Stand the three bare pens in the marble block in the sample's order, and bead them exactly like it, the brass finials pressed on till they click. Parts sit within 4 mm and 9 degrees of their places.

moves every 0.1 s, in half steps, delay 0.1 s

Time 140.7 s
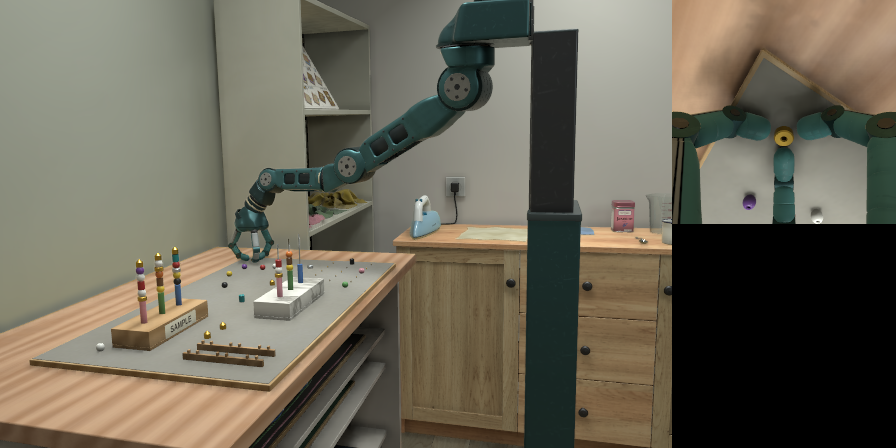C509 R438599704500600500597500475026t500478636i518511636m482510636e511529668

hold
Rt500505500i496498500m504498500
hold
Rt500505500i496498500
Rt500504500i496498500m504498500
Ri496498500m504498500
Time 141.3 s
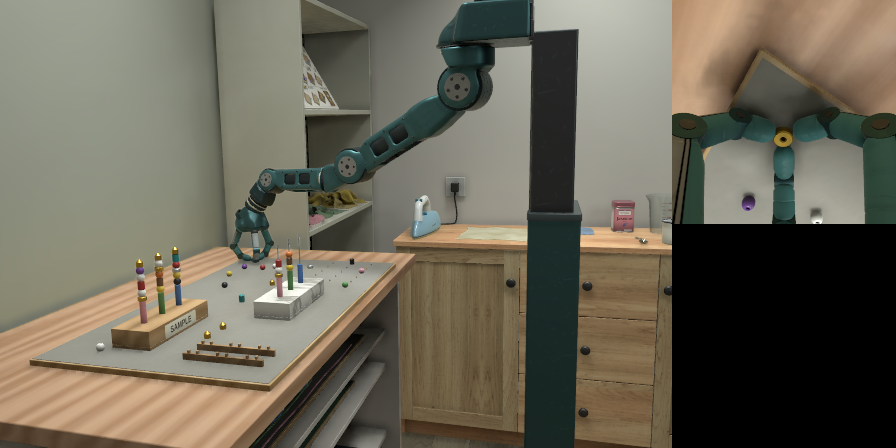C509 R438599704500600500597500475017t500483636i515509636m485509636e511530668

Rt500503500i496498500m504498500
Rt500499500i499499499m501499499
Rt500501498i497498497m503498497
Rt500503497i494497495m506497495
Rt500504497
hold
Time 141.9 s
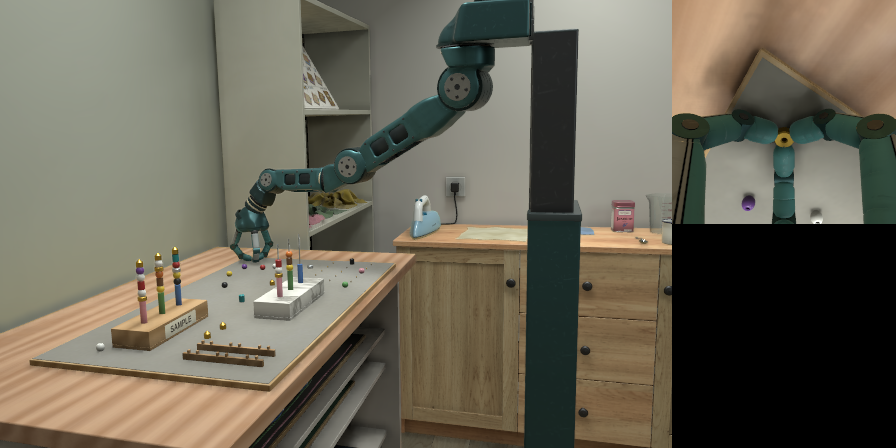C509 R438599704500600500597500475013t500485635i513507635m487507635e511530668

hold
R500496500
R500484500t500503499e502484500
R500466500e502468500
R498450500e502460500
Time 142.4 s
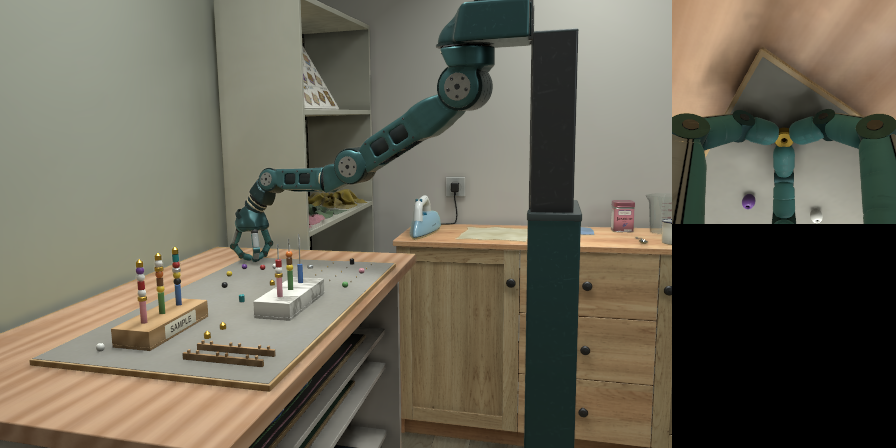C509 R438598704501600500597499475012t500486635i512507635m487507635e512529668

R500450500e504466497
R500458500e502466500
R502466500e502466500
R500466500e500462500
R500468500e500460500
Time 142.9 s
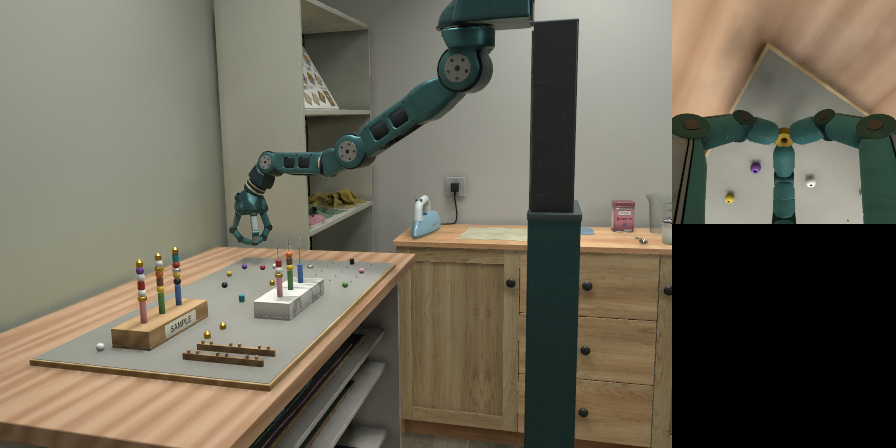C509 R438586704500600500597500475012t500486635i512507635m487507635e512519667

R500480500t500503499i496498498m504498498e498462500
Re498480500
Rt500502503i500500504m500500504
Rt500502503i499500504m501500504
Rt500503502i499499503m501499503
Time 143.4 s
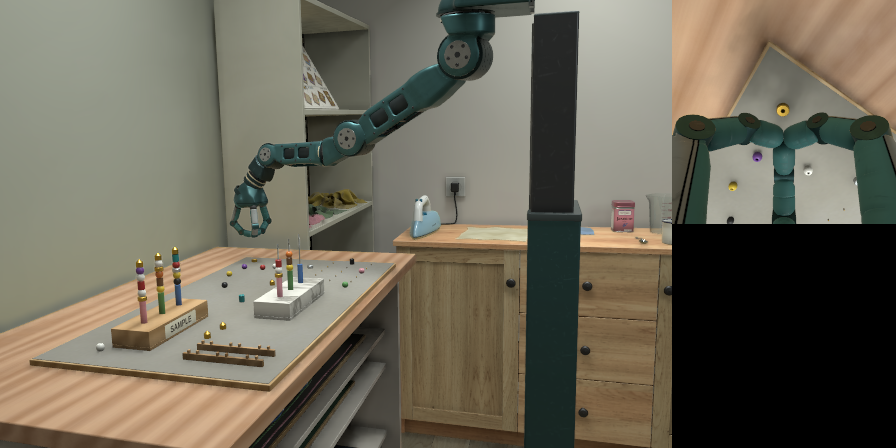C509 R438582704500600500597500475002t500490634i508505634m492505634e512512668

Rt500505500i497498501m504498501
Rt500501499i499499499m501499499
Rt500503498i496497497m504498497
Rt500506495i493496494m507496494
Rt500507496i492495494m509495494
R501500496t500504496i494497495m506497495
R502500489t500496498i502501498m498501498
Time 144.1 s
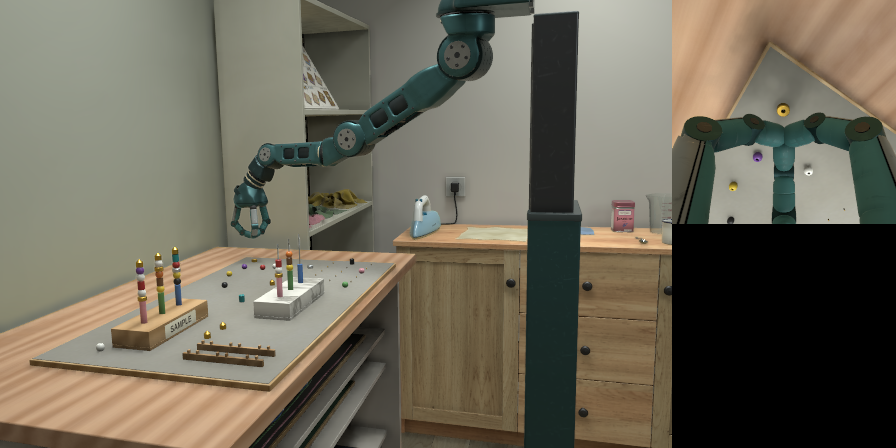C509 R438582704500600500597500475000t500493636i506504636m493504636e512512668

R504504485t500488501i510506500m490506500
R504508487t500486502i512507501m488507501
R505510491t500490501
hold
hold
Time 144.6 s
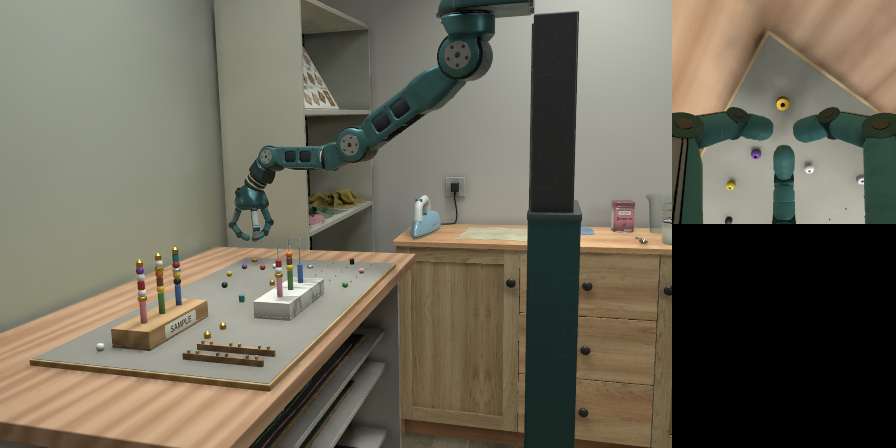C509 R439583701500600500597500475023t500480637i517510636m483510636e513516666

hold
hold
R500506498
R500520498e500518500
R498534500e502538500
R500540500e502548500
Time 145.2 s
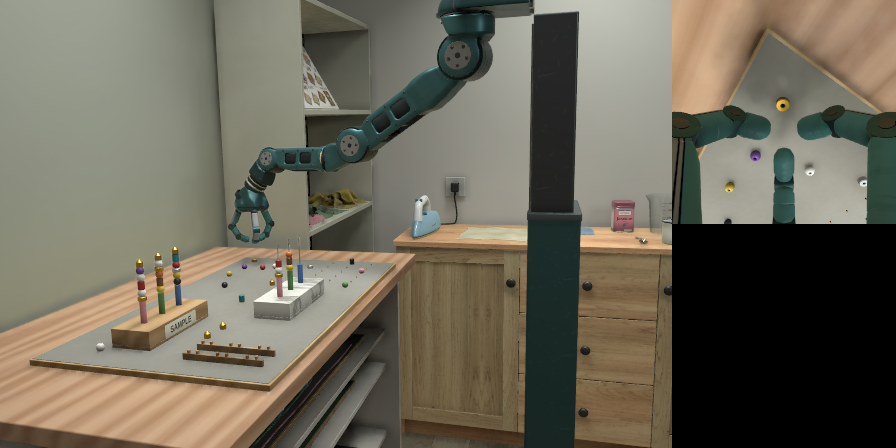C509 R439585701500600500597500475026t500478636i519511636m481511637e513517665

R498532502e502538500
R500520500
hold
R500498500
hold
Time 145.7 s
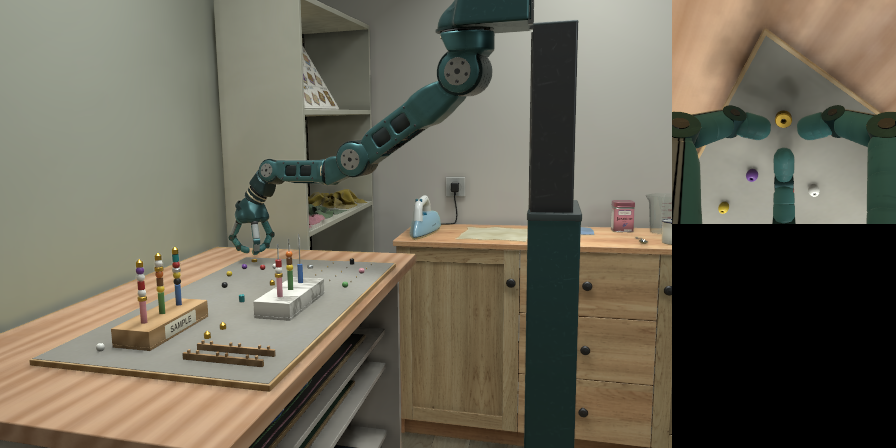C509 R439592701500600500597500475026t500478636i519511636m481511637e513525665

hold
R498512500
R498522502
R500528502500500502500
R500528502
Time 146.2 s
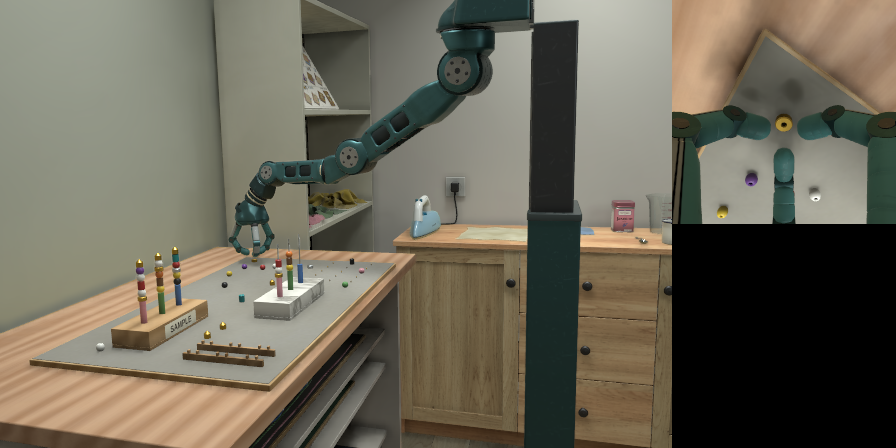C509 R438594701500600500597500475026t500478636i519511636m481511637e512523666

R502522500
R500512500
hold
hold
hold
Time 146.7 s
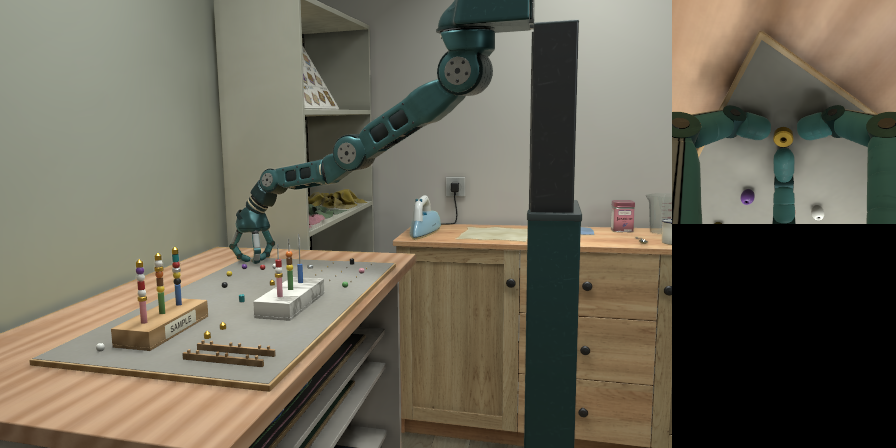C509 R439599701499600500597501475026t500479636i519511636m481511636e511521667

Rt500506500i496498500m504498500
hold
Ri496498500m504498500
Rt500504500i496498500m504498500
R500502500t500503500i496498500m504498500
Rt500504500i496498500m504498500
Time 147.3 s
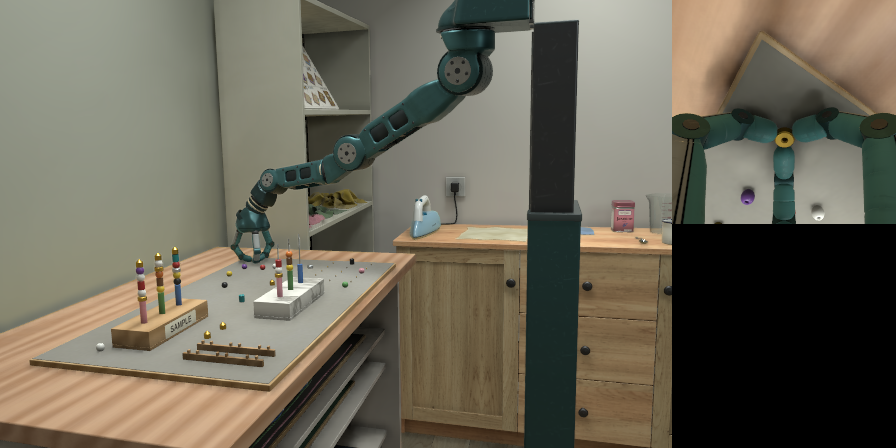C509 R439599701499600500597501475016t500485636i514508636m485509636e511521667

Rt500500499i499499499m501499499
Rt500501498i496498497m504498497
Rt500503497i494496495m506496495
Rt500504497
hold
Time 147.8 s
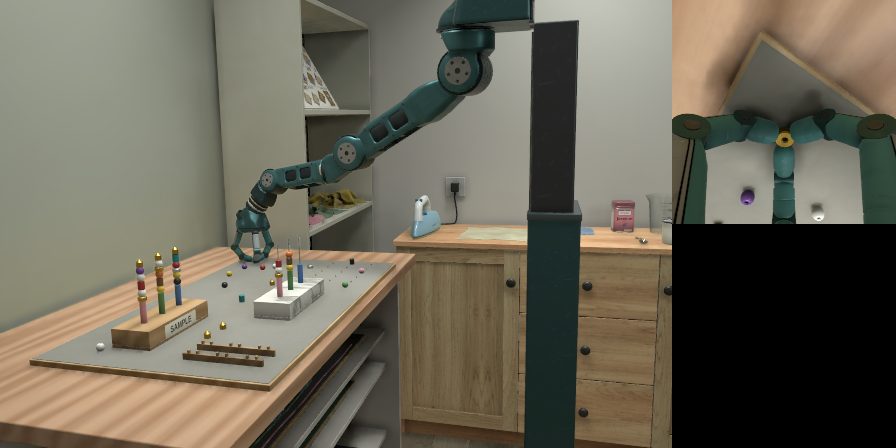C509 R439599701499600500597501475012t500486636i513507636m487508636e511521667

hold
R500496500e498494500
R500484500e498482500
R500466500e500466500
R500458500e500458500
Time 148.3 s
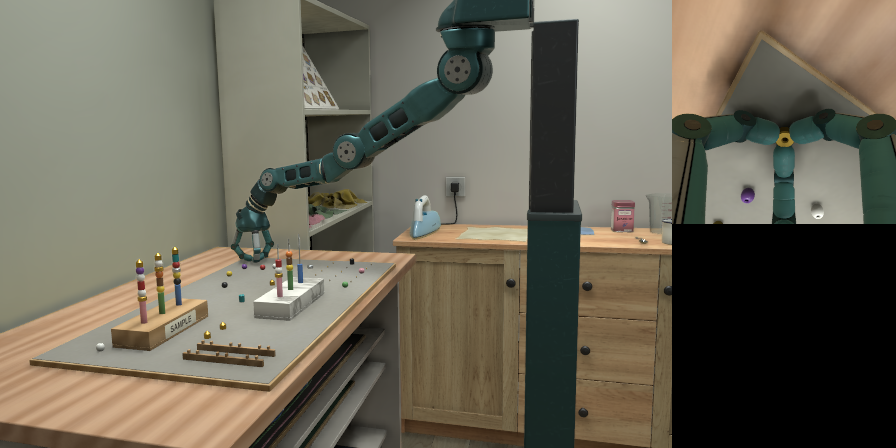C509 R439598701500600500597500475012t500486635i513507636m487507635e511520667

R502464500e498462500
R502480498e498478500
Re500494500
R498500500
hold
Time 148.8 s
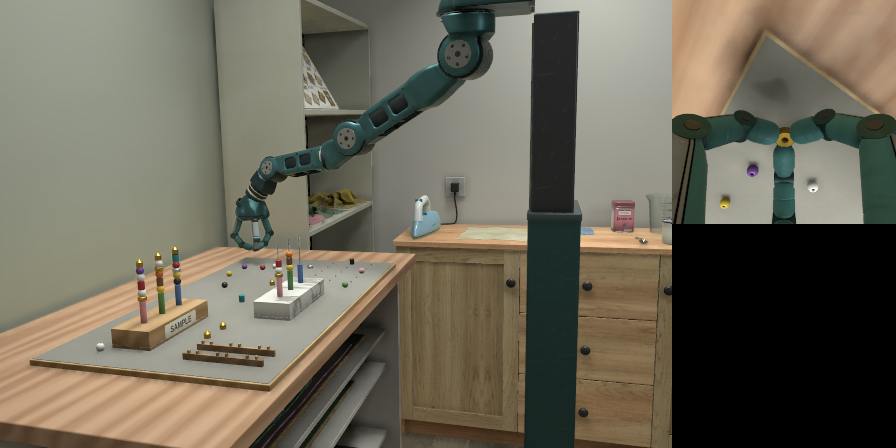C509 R439591701500600500597500475012t500486635i513507636m487507635e511512667

hold
R502498500
R500492500
R500484498
R503472491500496500500
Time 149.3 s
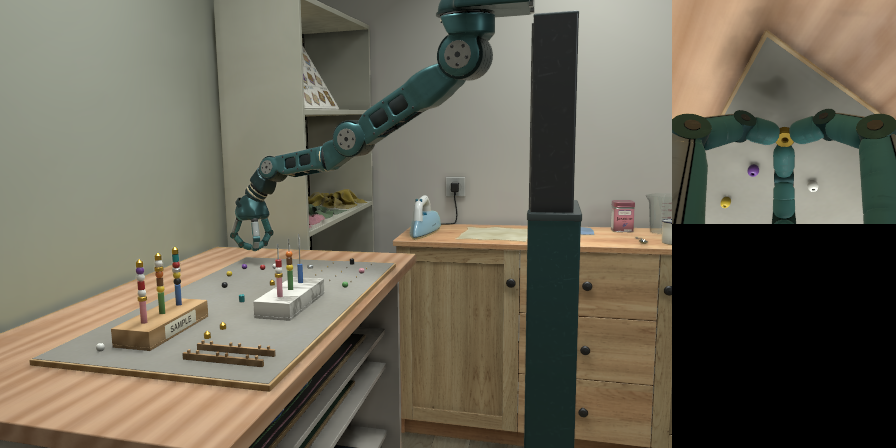C509 R439590701499600500597501475012t500486635i513507636m487507635e511512667

R506464479500492500500
R514458453500486500500
R524458427500480498500
R531460409500476498500
R530462402500474500500
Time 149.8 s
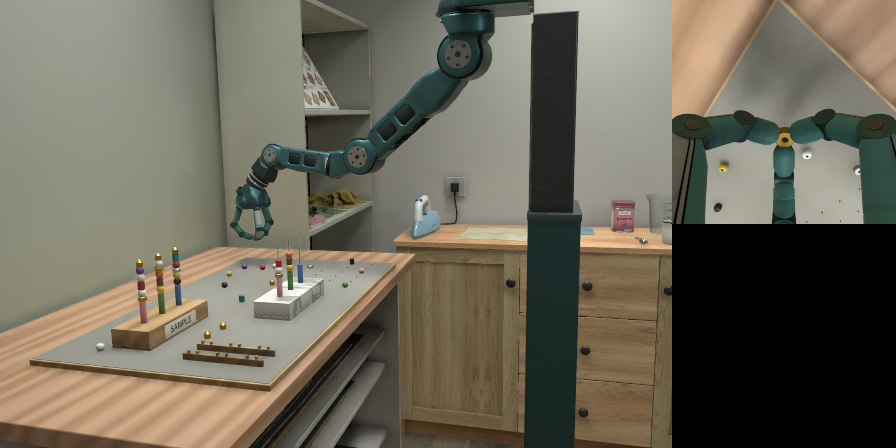C509 R441580692499600500599501485012t500486635i513507636m487507635e518525660

R529466400500474500500
R531470399500474498500
R531472399498472498500
R531474399498470498500
R531474399500472498500
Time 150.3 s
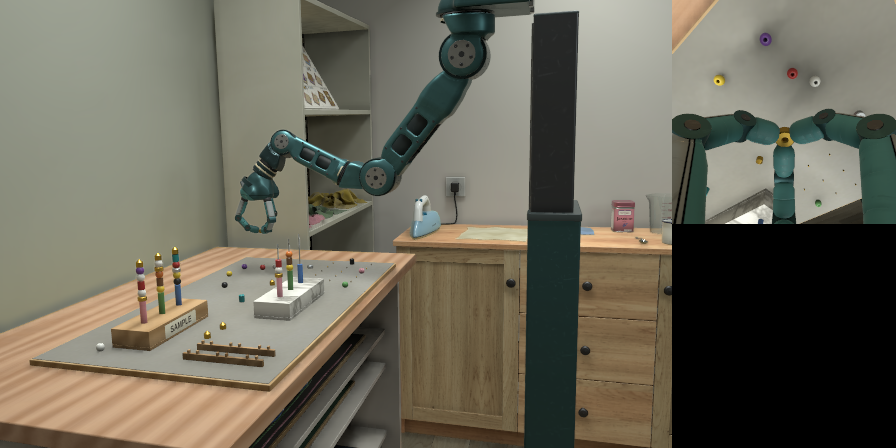C509 R450571665499600501600501509012t500486635i513507636m487507635e527536648

R531474397500472498500
R529476398498472498500
R529478400498470498500
R531478399500472498500i495496496
R531480399500472498500
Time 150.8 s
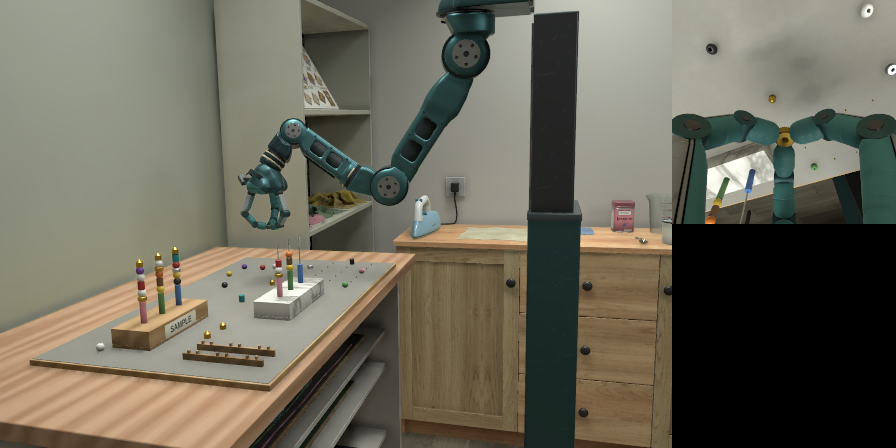C509 R458565638499600500594500535012t500486635i513507636m487507635e531540637

R531480397498472500500i495496496m505496497
R531480397498474500500t500503499i495495496m505496497
R531482399500474498500
R531482399500474498500i495495496
R529484400498476498500t500503498i495495496m505496496
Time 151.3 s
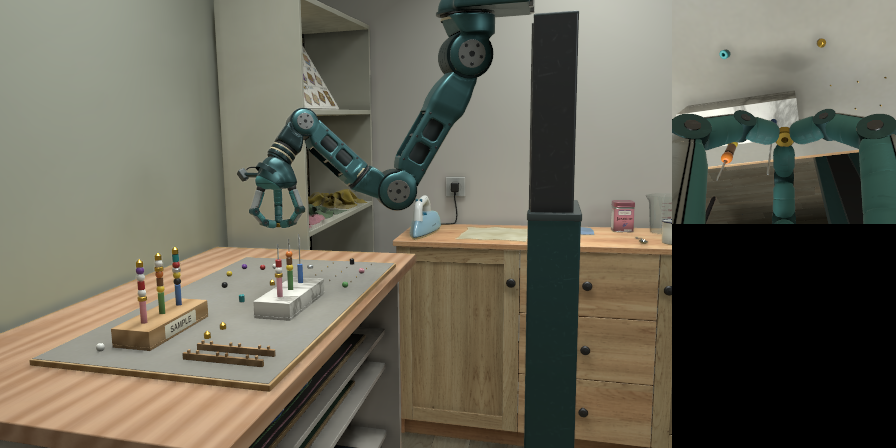C509 R466560611500600501582500558012t500486636i513507635m487507636e533541627

R530488403498478500500i495495496m505496496
R522494427500484500500i495495496m505496496
R514498453500488500500i495495496m505496496
R506500477i495495496m505496496
Ri495495496m505496496
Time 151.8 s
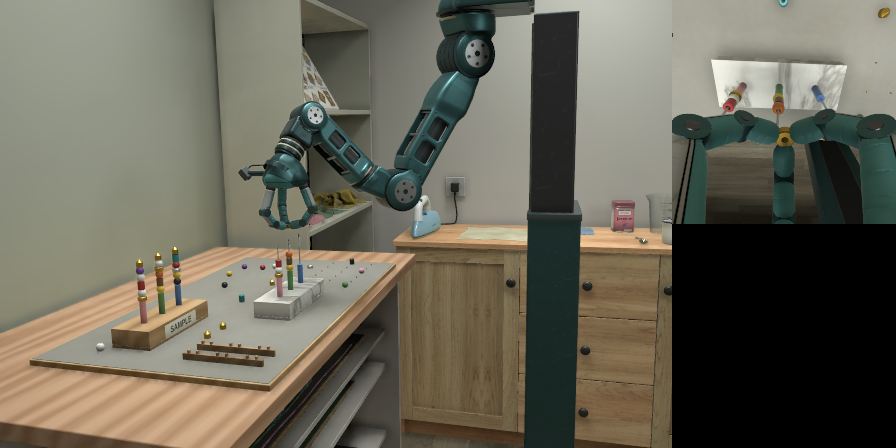C509 R473557589500600501570499571012t500486636i513507635m487507636e534541618

R500500500i495495496m505496496
Ri495495496m505496496
R500502500i495495496m505496496
R500512500i495495496m505496496
R500522502i495495496m505496496
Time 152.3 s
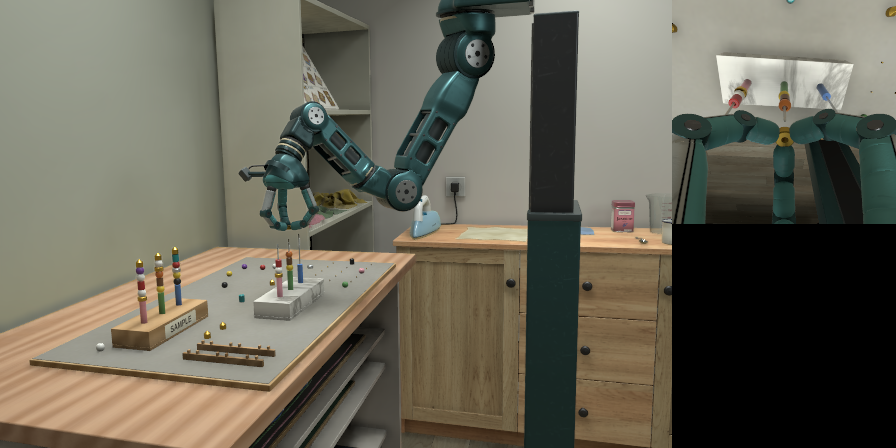C509 R473557588500600500570500572012t500486636i513507635m487507636e534541618

R500526502i495495496m505496496
R500526502i495495496m505496496
R500530500i495495496m505496496
R500534500i495495496m505496497
R500530500i495495496m505496497
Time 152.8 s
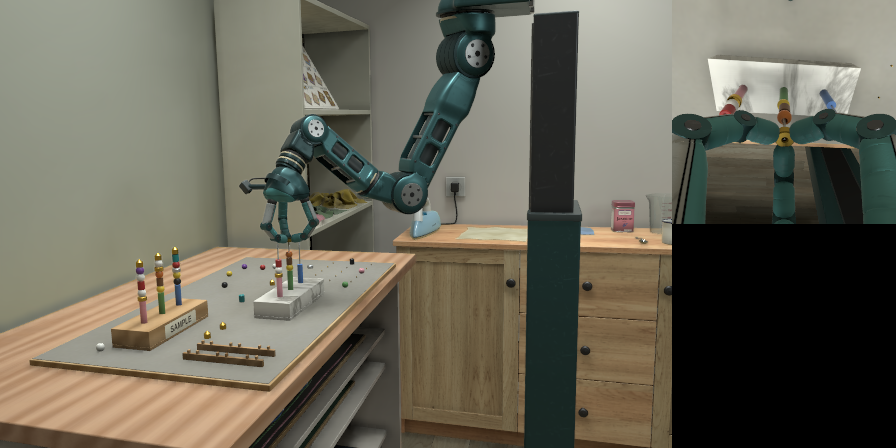C509 R473565588500600500570500572012t500486636i513507635m487507636e537543619

R500522500i496496497m504497497
R500512500t500501500i498498499m501499499
Rt500499500i501500500m499500500
hold
Rt500498500i502501500m499501500
